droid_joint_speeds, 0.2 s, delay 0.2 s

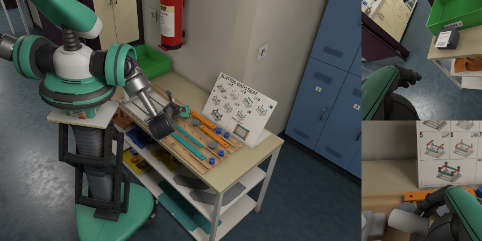R joints -34 36 2 106 -13 -36 112, 361 -402 88, 49 26 -83, 47 -88 1, 25, tips 15 26 125, 24 66 126, 7 66 125, -10 42 57, -22 42 51. L joints 23 123 -50 138 56 -24 58, 329 378 331, 0 0 -100, -100 -1 0, 96, tips 15 12 123, 21 -106 124, 4 -106 125, -13 -107 122, -28 -104 102. Torso joints 420. Base. Camera -1022 -634 1220, 75 13 -65, 18 -98 2

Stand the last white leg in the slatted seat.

[0.12, 0.36, -0.11, 0.12, 0.42, -0.72, -0.37, 0.89, 0.000, 0.000, 0.000, 0.000, 0.000, 0.000, 0.000, 0.000, 0.000, 0.000, 0.000, 0.000, 0.000, 0.000, 0.000, 0.00, 0.00, 0.00, 0.00, 0.00, 0.00, 0.00, 0.00, 0.000, 0.000, 0.000, 0.000, 0.000, 0.000, 0.000, 0.000, 0.000, 0.000, 0.000, 0.000, 0.000, 0.000, 0.000, 0.000, 0.000, 0.000, 0.00]
